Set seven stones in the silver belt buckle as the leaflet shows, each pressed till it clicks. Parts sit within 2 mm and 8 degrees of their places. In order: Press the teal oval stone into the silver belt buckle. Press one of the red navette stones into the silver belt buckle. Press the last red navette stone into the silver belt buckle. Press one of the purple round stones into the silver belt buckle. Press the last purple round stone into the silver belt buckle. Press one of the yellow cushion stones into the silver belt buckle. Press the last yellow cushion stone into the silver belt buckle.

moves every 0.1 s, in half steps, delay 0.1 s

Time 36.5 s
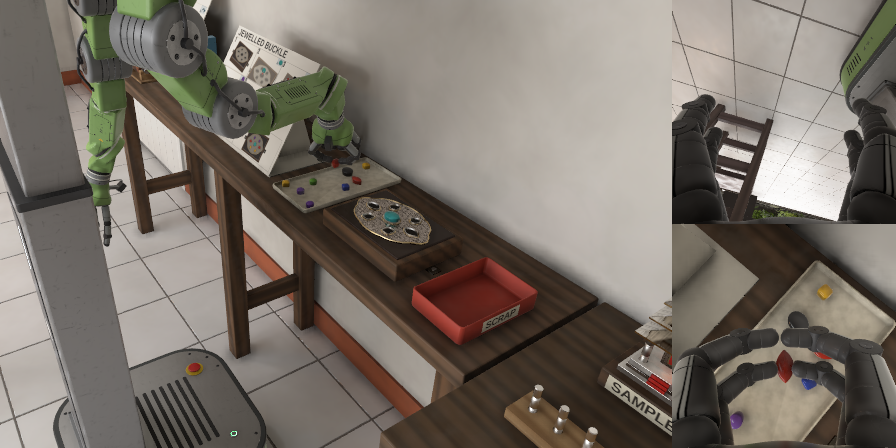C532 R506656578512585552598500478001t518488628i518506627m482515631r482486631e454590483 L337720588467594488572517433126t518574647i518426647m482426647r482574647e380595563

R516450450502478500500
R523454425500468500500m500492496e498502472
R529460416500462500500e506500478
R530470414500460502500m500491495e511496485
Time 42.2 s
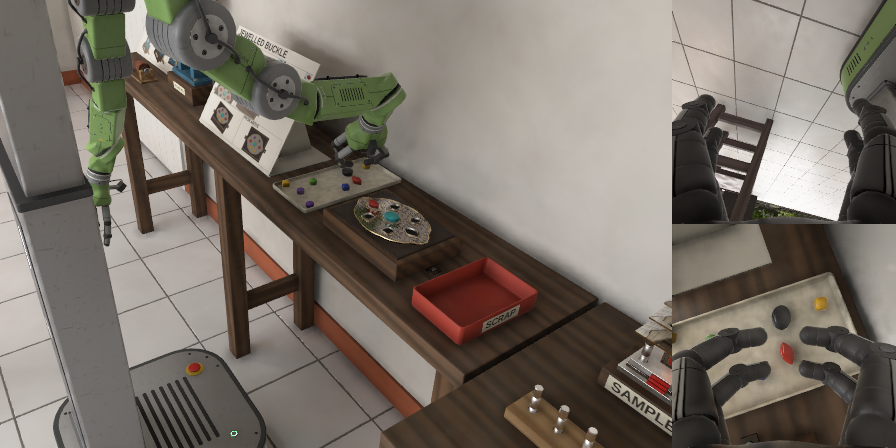C532 R517658576483584552596501530027t518479630i518521630m482522631r482479631e472584493 L337720588467594488572517433126t518574647i518426647m482426647r482574647e380595563

hold
R500504498
R502500498500500498500
hold
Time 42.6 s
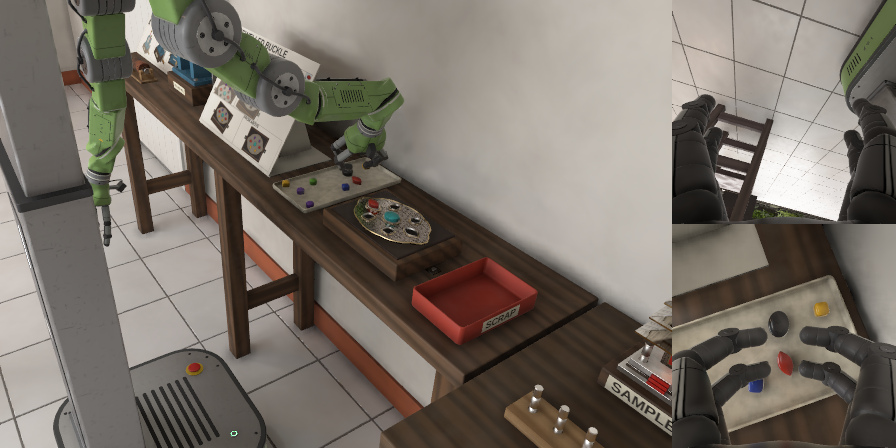C532 R517660578484584552596500529027t518479630i518521630m482522631r482479631e473584495 L337720588467594488572517433126t518574647i518426647m482426647r482574647e380595563

hold
R500508498m500499500r500501500
R500518498t500502499i500496498m500496498r500504498
R500528498t500500501i500500501m500499500r500501500
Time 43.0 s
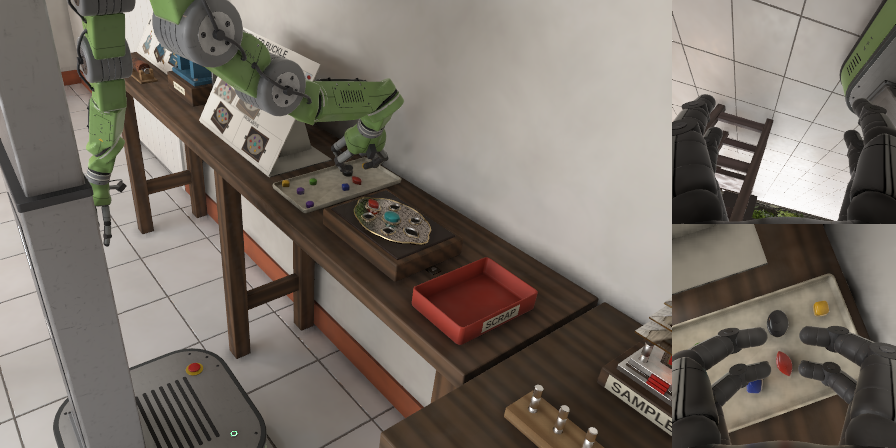C532 R517662578484584552596500530026t518479630i518521630m482521631r482480631e474584496 L337720588467594488572517433126t518574647i518426647m482426647r482574647e380595563

R499532496t500501500i500500501
R500526498i500501501r500498501
R500518498
R500510498
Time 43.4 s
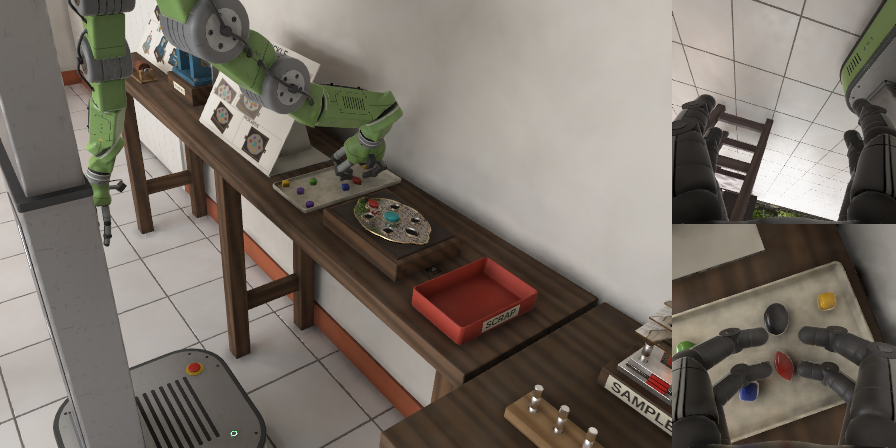C532 R517668578484584552596500530025t518480630i518520631m482520631r482480630e476583497 L337720588467594488572517433126t518574647i518426647m482426647r482574647e380595563

hold
hold
hold
Rt500505500i500495500m500495500r500505500
hold
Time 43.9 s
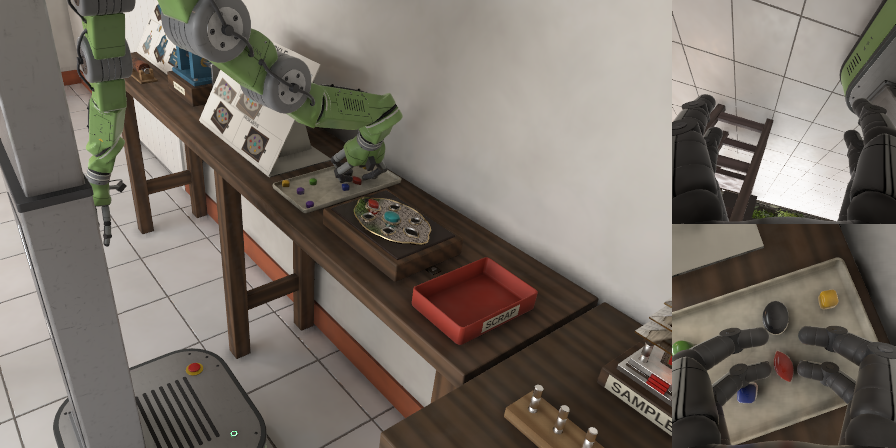C532 R517669578484584552596500529024t518480630i518520631m482520631r482480631e476583498 L337720588467594488572517433126t518574647i518426647m482426647r482574647e380595563

Ri500495500m500495500r500505500
Rt500503501i500495500m500495500r500505500
hold
Rt500503500m500500499r500500499
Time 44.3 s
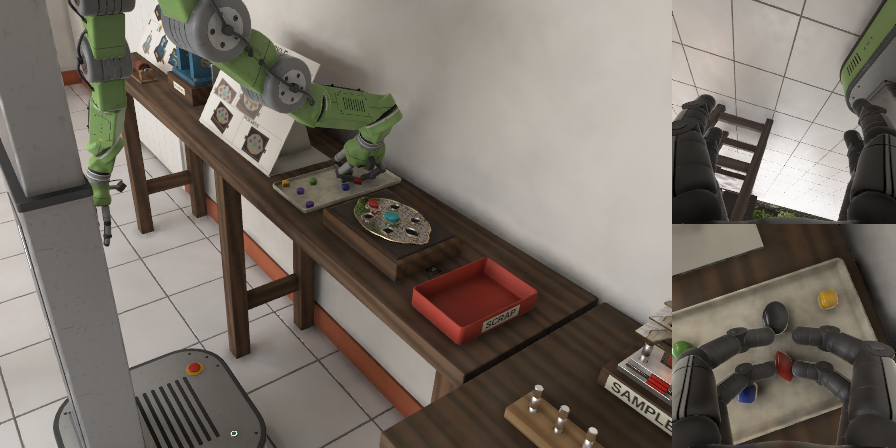C532 R517669578484584552596500529012t518486631i518514631m482515631r482485631e476583498 L337720588467594488572517433126t518574647i518426647m482426647r482574647e380595563

Rt500499499i500498499m500497498r500503498
Rt500500498i500496498m500494497r500506497
R498496498i500496497m500494497r500506497
R498490498t500502499i500495498m500492497r500508497
R500482498t500503499i500496498m500491496r500509496
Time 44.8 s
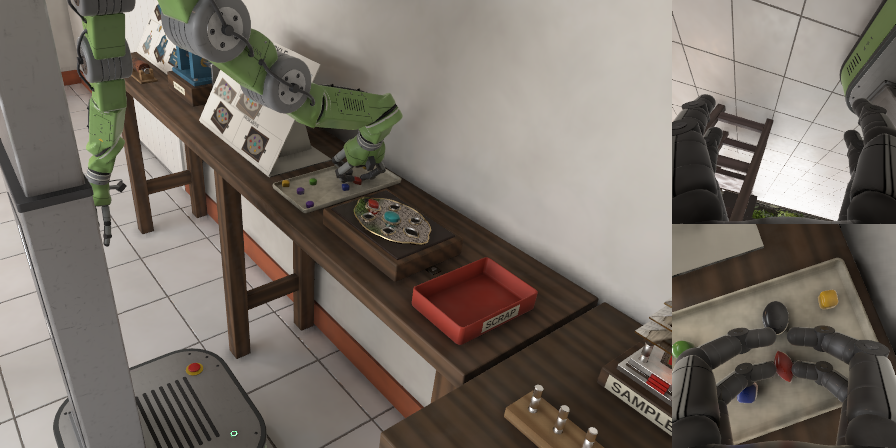C532 R517669578484584552596500529007t518487629i518510629m482515631r482484631e476583498 L337720588467594488572517433126t518574647i518426647m482426647r482574647e380595563

R500472498r500510496
R500464498t500502499i500497499m500490495r500511495
R500458498i500498499
R500462498t500498502i500506503m500497500r500504499
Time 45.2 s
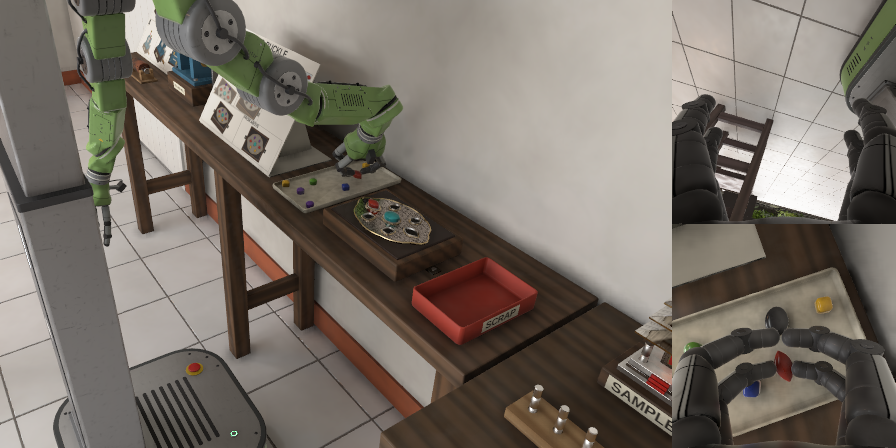C532 R517663578484584552596500529001t518489628i518506627m482515631r482485632e474584496 L337720588467594488572517433126t518574647i518426647m482426647r482574647e380595563

R500472498
R500484498r500505498
R500492498t500500501m500496499
Ri500501501m500495498r500505498
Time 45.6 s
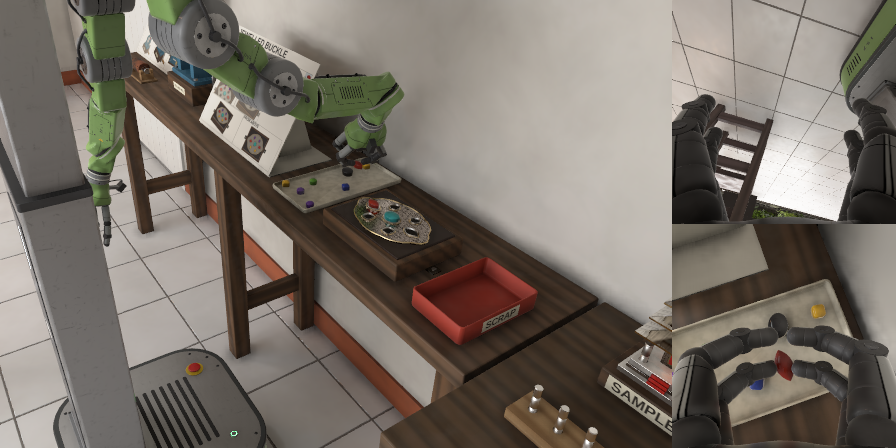C532 R517657578484584552596500529007t518488630i518511630m482515632r482485632e473583495 L337720588467594488572517433126t518574647i518426647m482426647r482574647e380595563

Rr500506497
Rm500494497
R499490496r500507497
R500474492502502500500m500493496r500507496e492506490
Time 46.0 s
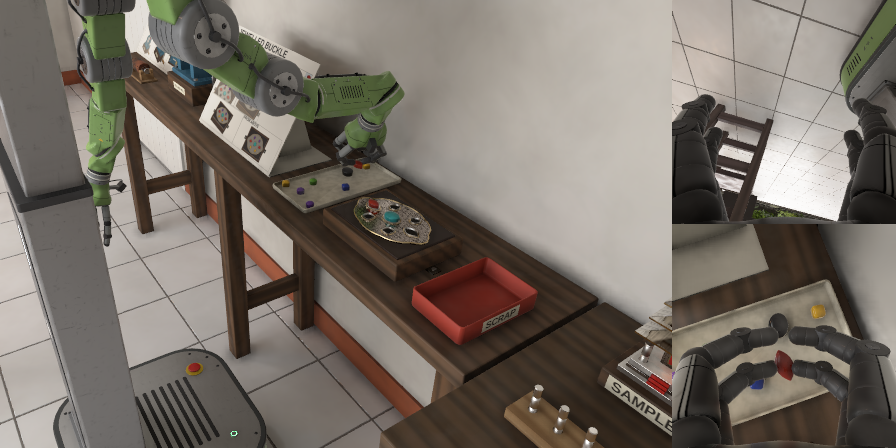C532 R517657578484584552596500529008t518488631i518512631m482515632r482485632e473583495 L337720588467594488572517433126t518574647i518426647m482426647r482574647e380595563

R507458474502506500500r500508496e484512475
R514446444500510500500m500492496e477514460
R523446417500512500500
R529456399500514502500m500491495r500509495
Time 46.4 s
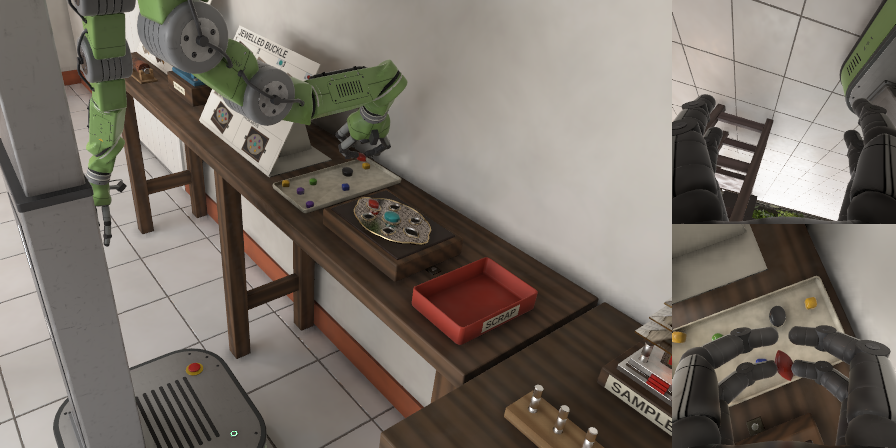C532 R519648571487584553597499524008t518488631i518512631m482515632r482485632e469585489 L337720588467594488572517433126t518574647i518426647m482426647r482574647e380595563

R532472391500514502500r500510495
R535482388500512500500r500510494
R537492388500508500500m500490494r500511494
R537496388500506500500
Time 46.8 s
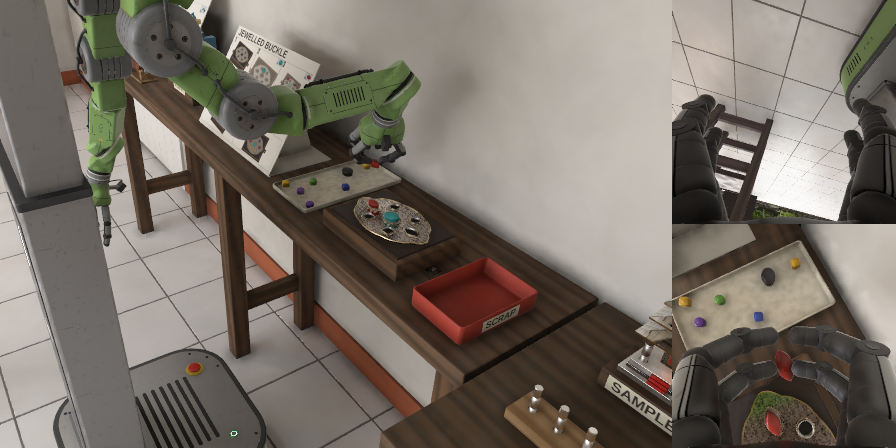C532 R526643548492583555599499515008t518488631i518512631m482515632r482485632e464587479 L337720588467594488572517433126t518574647i518426647m482426647r482574647e379595563

R537498388m500489494
R539500387498500500500r500512493
R538502385498496500500m500488493
R539502387498492500500r500513492
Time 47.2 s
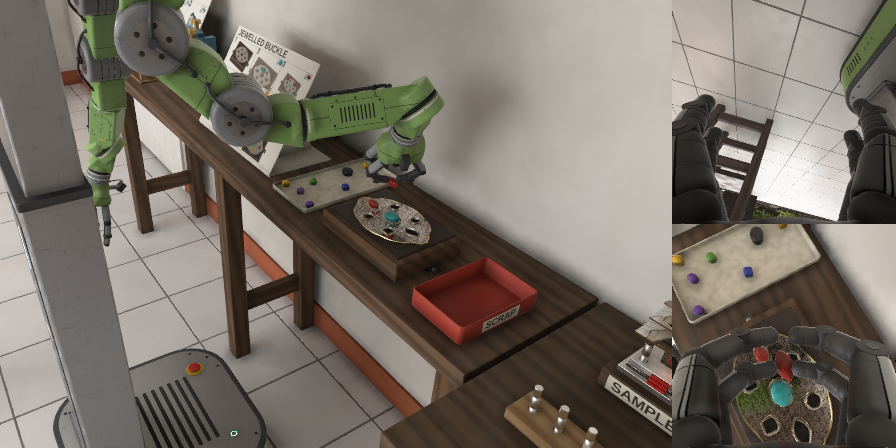C532 R534642525493583555599499514008t518488631i518512631m482515632r482485632e464587473 L337720588467594488572517433126t518574647i518426647m482426647r482574647e379595563

R535514398498488500500
R530534414498488500500m500487493r500514492
R520546440500492500500m500487492
R510542469m500486492r500514491
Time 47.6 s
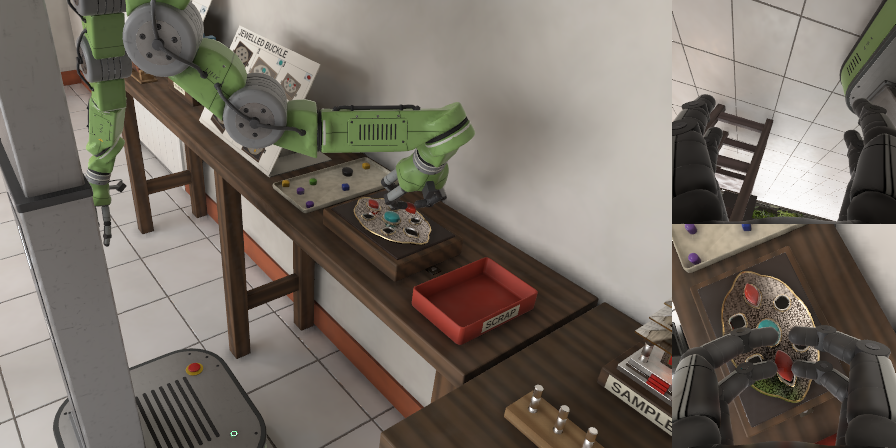C532 R541647506489583554598500521008t518488631i518512631m482515632r482485632e471586469 L337720588467594488572517433126t518574647i518426647m482426647r482574647e379595563

R502526491r500515491
R498510498m500485491
Rr500516490
hold
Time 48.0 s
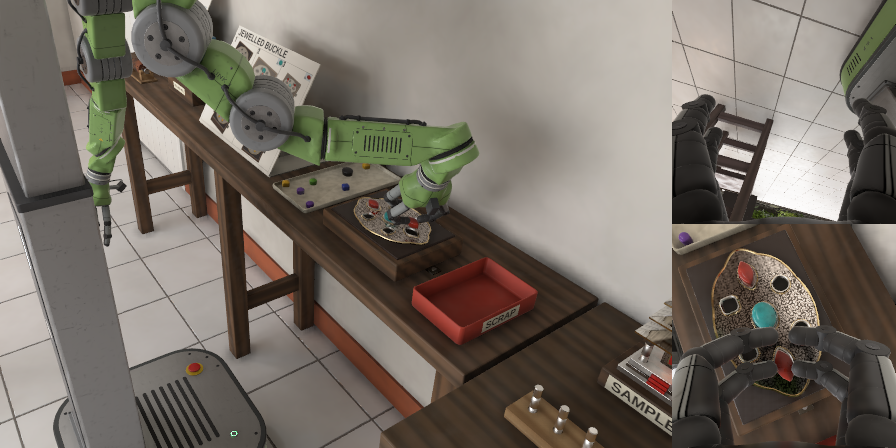C532 R542652504488583554598500522008t518488631i518512631m482515632r482485632e474586468 L337720588467594488572517433126t518574647i518426647m482426647r482574647e379595563

Rm500484490
Rr500517489
R500502500m500483490
R500510500498500500500m500483489
R498516500r500518488
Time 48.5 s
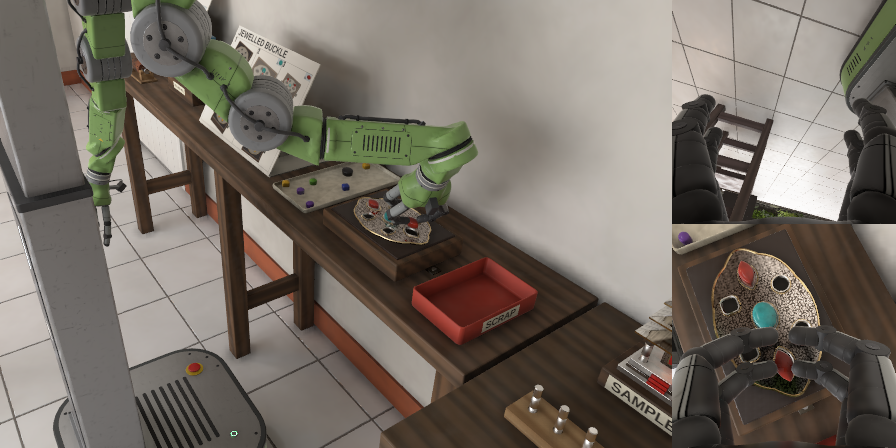C532 R542652504488583554598500521008t518488631i518512631m482515632r482485632e473586468 L337720588467594488572517433126t518574647i518426647m482426647r482574647e379595563

R498516500m500482489
R498516500m500482488r500519488
R500512500m500481488
R498510498r500519487
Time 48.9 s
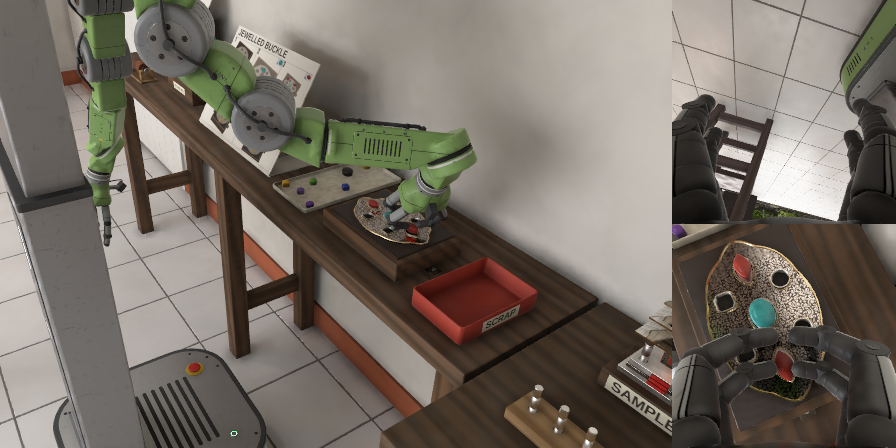C532 R542656504488584553598500522008t518488631i518512631m482515632r482485632e474587468 L337720588467594488572517433126t518574647i518426647m482426647r482574647e379595563

R498510498m500481487r500520487
R498514500m500480487
R498520500r500521486
R496528501
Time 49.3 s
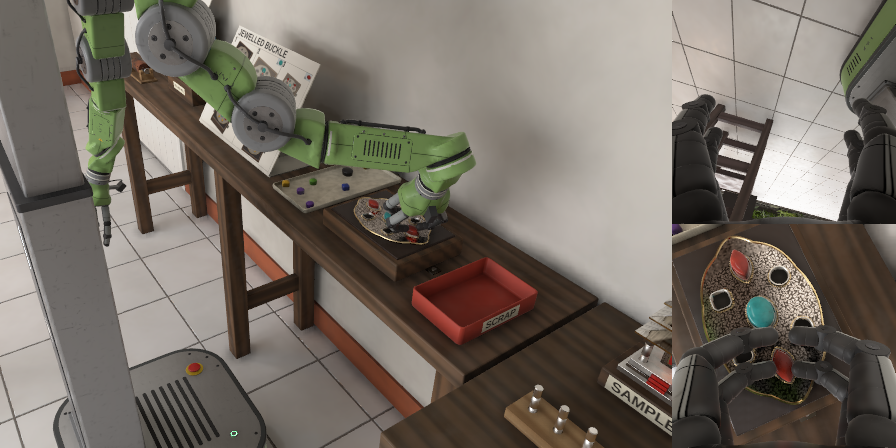C532 R542657504489584553598499521008t518488631i518512631m482514631r482484631e475587468 L337720588467594488572517433126t518574647i518426647m482426647r482574647e379595563

R496536501m500480488r500523487
R496536499r500524487
R495534497501498504500m500480490r500526488
R495534497r500527489
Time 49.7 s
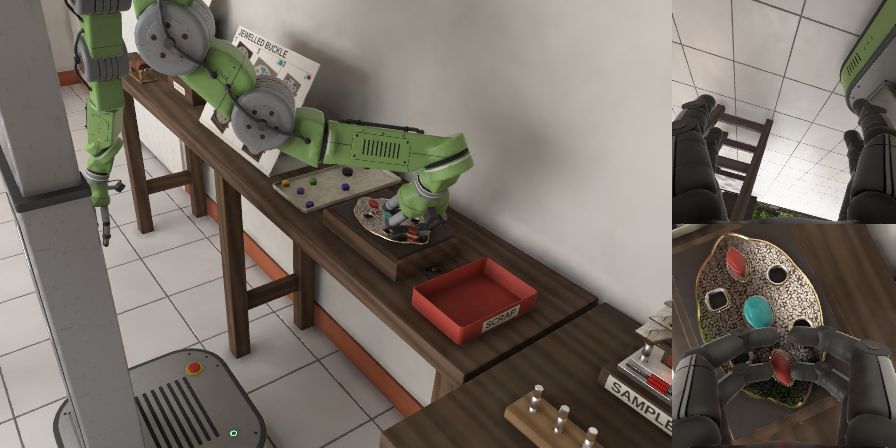C532 R542658505490584553598498521008t518488631i518512631m482514628r482482629e475587468 L337721588467594488572517433126t518574647i518426647m482426647r482574647e379595563

Rm500479491r500528489
Rm500479492
R495530497t500492500i500507500m500487494r500522491
R495522497t500490500i500509500m500490495r500519492
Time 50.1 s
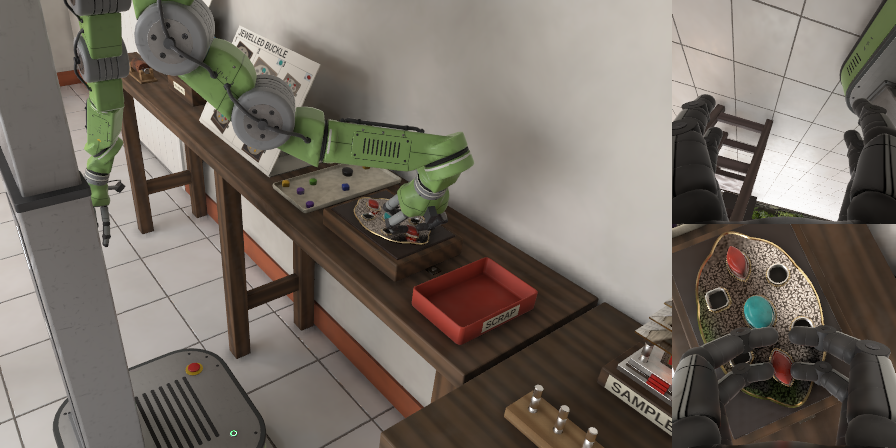C532 R542658505490585552598499522008t518488631i518512631m482513628r482482629e476587468 L337721588467594488572517433126t518574647i518426647m482426647r482574647e379595563

R495514497t500492500m500492496
R498506498m500493496r500517493
R498498498i500502500m500493497r500515494
R500488498m500494498r500514494
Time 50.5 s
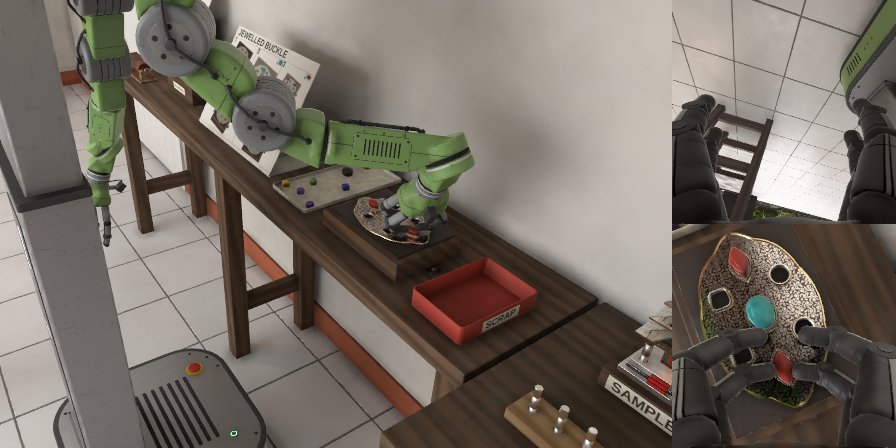C532 R542658505488585552598500522026t518479631i518521631m482515628r482484629e475587468 L337720588467594488572517433126t518574647i518426647m482426647r482574647e380595563

R498472500502502500500m500495498r500512494
R495450507502504500500m500496498r500510494
R478438523500510500500m500498498r500504496e462504504
R455444547500518500500m500507502r500488504
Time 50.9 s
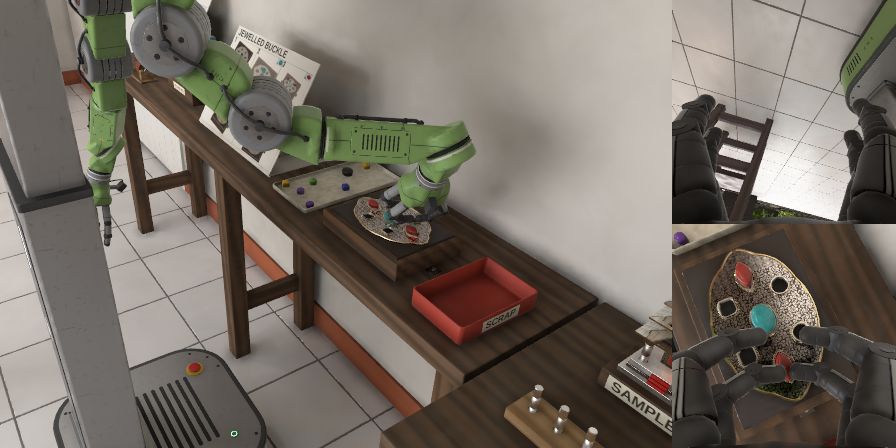C532 R541651506489584553598500520027t518478631i518521631m482512627r482495625e473586468 L338720588467594488572517433126t518574647i518426647m482426647r482574647e380595563

R438454565500524500500m500508503r500485506
R428468575500528500500m500507503r500487505
R425482578500530502500
R423488578502530502500
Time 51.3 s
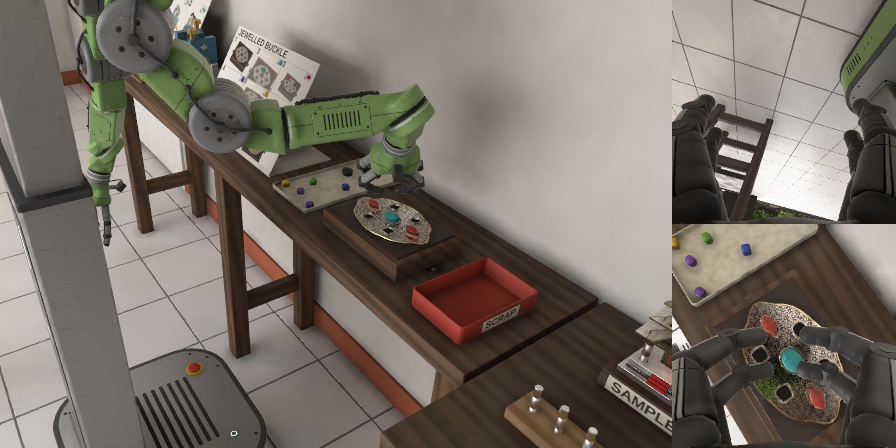C532 R529643519499585553600500502027t518479631i518521631m482520630r482481630e457588469 L337720588467594488572517433126t518574647i518426647m482426647r482574647e380595563

R423492578502528502500m500501500
R422496576502526500500
R420502577500524500500
R422506574500524500500
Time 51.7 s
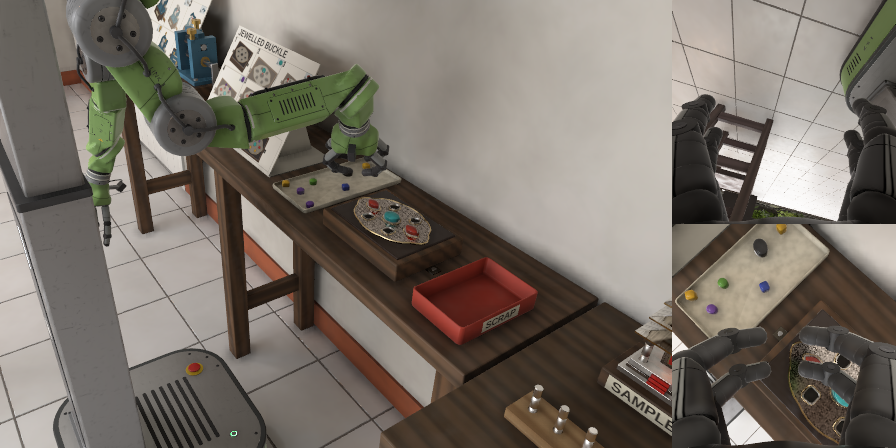C532 R513642536510585552598500482027t518478631i518521631m482521631r482479630e441589466 L337720588467594488572517433126t518574647i518426647m482426647r482574647e380595563

R422512574502524500500
R422518574502526502500
R424526574502524502500
R429538569500522500500
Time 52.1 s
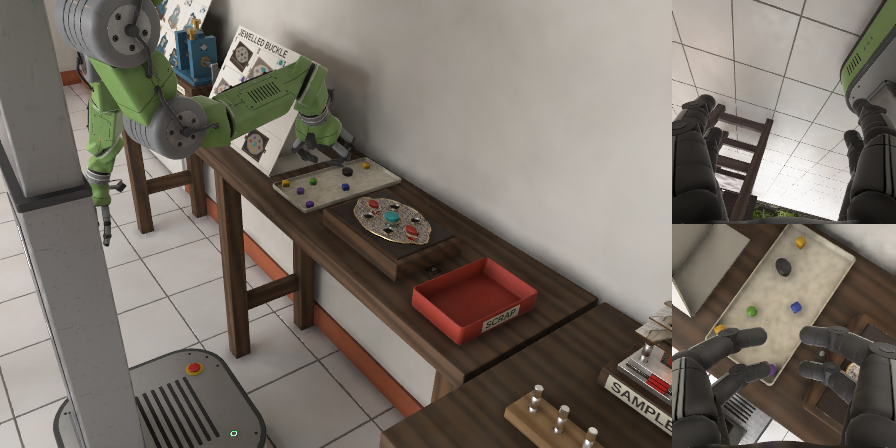C532 R497644551519585549593500464027t518478631i518521631m482521631r482479630e437588461 L337720588467594488572517433126t518574647i518426647m482426647r482574647e380595563

R441552556500518500500
R459564540500512502500
R478562519500508502500
R491546506
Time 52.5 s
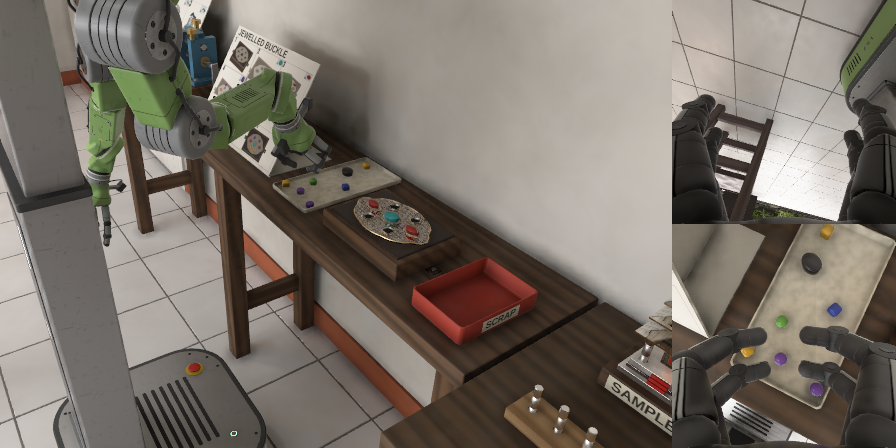C532 R487656562524585546588500453027t518478631i518521631m482521631r482479630e441590463 L337720588467594488572517433126t518574647i518426647m482426647r482574647e380595563

R498526498
R499512496
hold
hold
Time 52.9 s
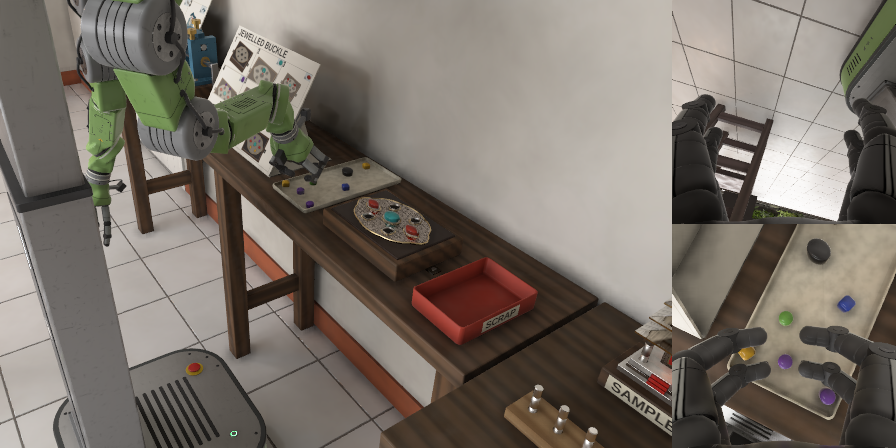C532 R486660562525585546588500452027t518478631i518521631m482521631r482479630e442591464 L337720588467594488572517433126t518574647i518426647m482426647r482574647e380595563

R500508500t500502499i500498499m500498499r500502499
R500518500502500500500t500504498i500494498m500495498r500505498
R502530500t500501500i500498500m500499500r500501500
R502534500t500502500i500496499m500496499r500503499
R500528498t500499501i500502501m500501501r500499501
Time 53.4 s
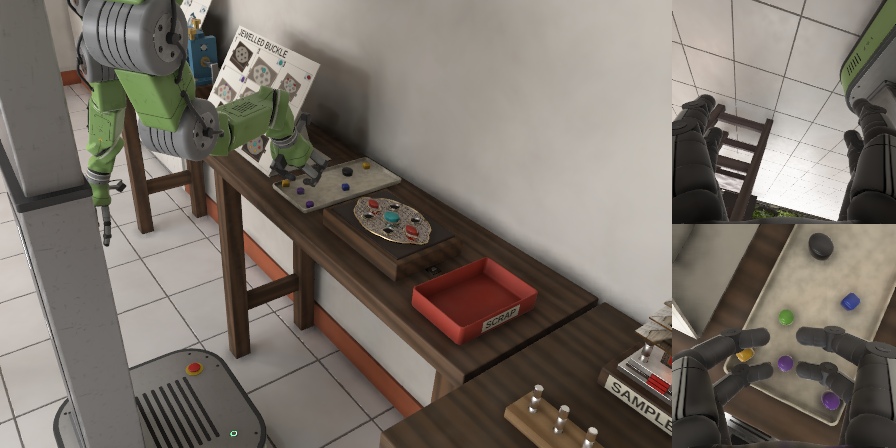C532 R486664563525585546588500453020t518481630i518518630m482518629r482482629e442592465 L337720588467594488572517433126t518574647i518426647m482426647r482574647e380595563

R500520498r500499501
R500510498
R500504498
hold
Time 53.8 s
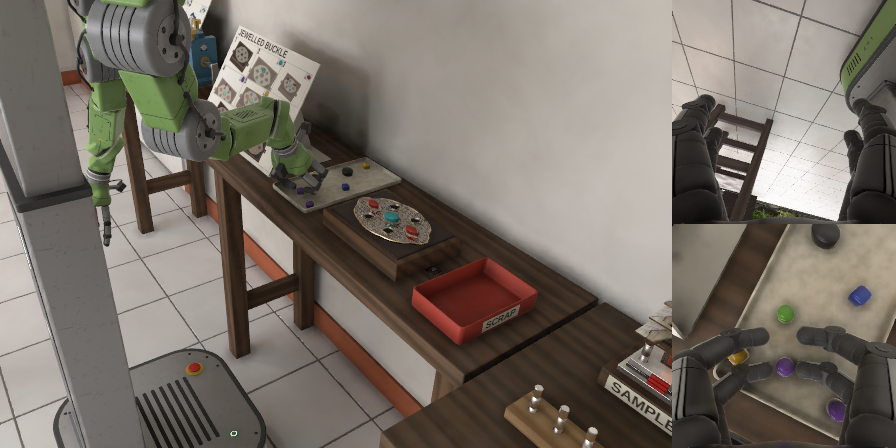C532 R486669563525585546588500452023t518480630i518519630m482519630r482481630e442592466 L337720588467594488572517433126t518574647i518426647m482426647r482574647e380595563

hold
Rt500506500i500495500m500495500r500505500
hold
Ri500495500r500505500
Rt500503500i500495500m500496500r500504500
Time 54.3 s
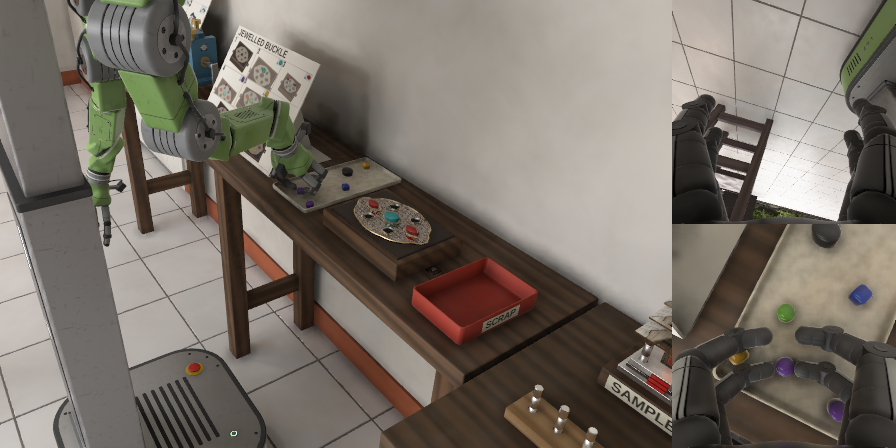C532 R486669563525585547588500452016t518485631i518516631m482516630r482484631e442592466 L337720588467594488572517433126t518574647i518426647m482426647r482574647e380595563

Rt500499500i500499500m500499500r500501500
Rt500499499i500498498m500497498r500503498
Rt500500498i500497497m500495497r500505497
hold
Rt500502499i500497499m500494497r500506497
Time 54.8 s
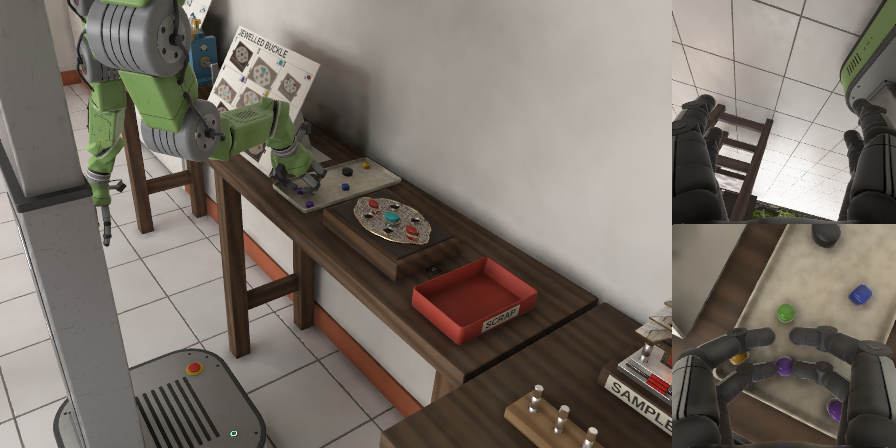C532 R486669563525585547588500452009t518486629i518511629m482515630r482485631e442592466 L337720588467594488572517433126t518574647i518426647m482426647r482574647e380595563

Ri500497499m500493496r500507496
Rt500502499i500497499m500492496r500508496
Ri500497499
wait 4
R500496498
R500492498
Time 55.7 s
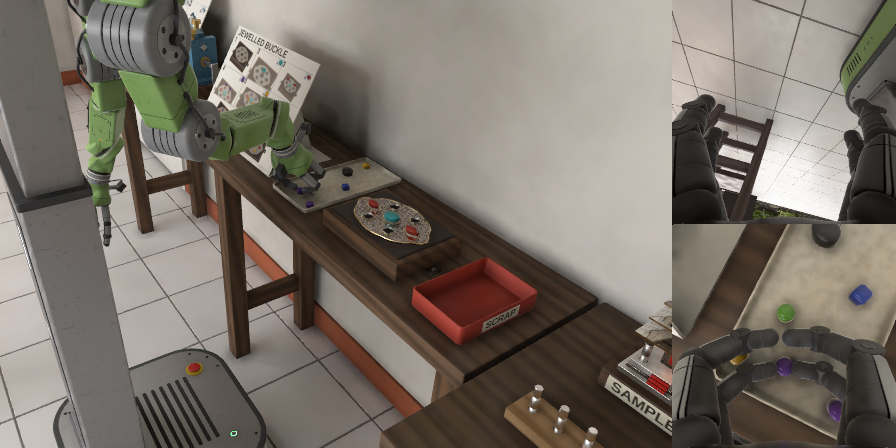C532 R486669563525585547588500452002t518489628i518507627m482515630r482485631e442592466 L337720588467594488572517433126t518574647i518426647m482426647r482574647e380595563

R500484498
R500474498
R502464500
R502458500
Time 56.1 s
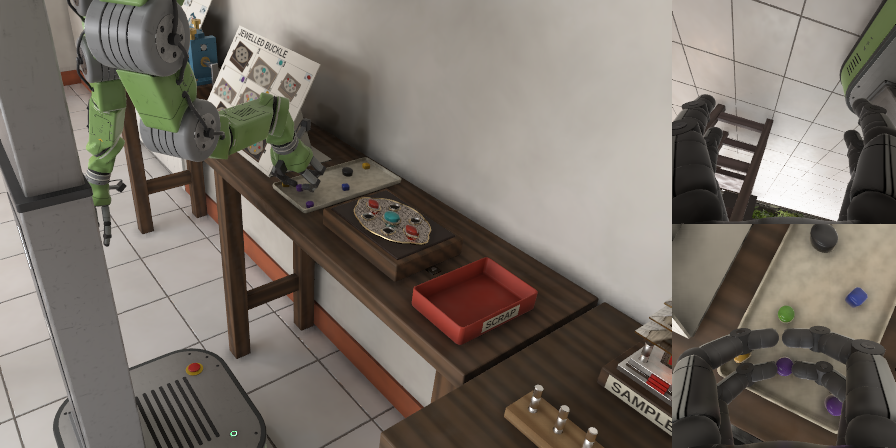C532 R486666562525585546588500453002t518489628i518507627m482515630r482485631e442592465 L337720588467594488572517433126t518574647i518426647m482426647r482574647e380595563

R500462498
R500472500
R500484500
hold
